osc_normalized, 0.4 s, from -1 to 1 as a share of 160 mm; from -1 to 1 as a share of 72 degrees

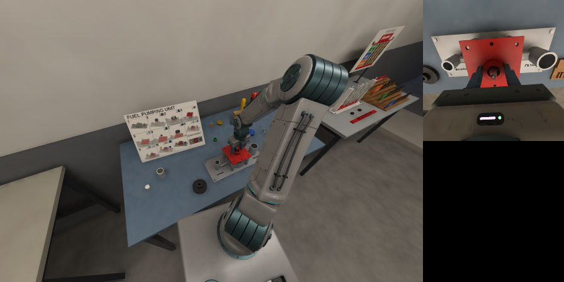R 433 -158 110, 1 0 -100, 19 -98 0, 48. Base. Camera -1 127 759, 63 -19 -75, -29 -96 0

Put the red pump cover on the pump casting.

[-0.005, -0.004, -0.085, -0.002, -0.006, 0.000, 0.31, 0.000, 0.000, 0.000]
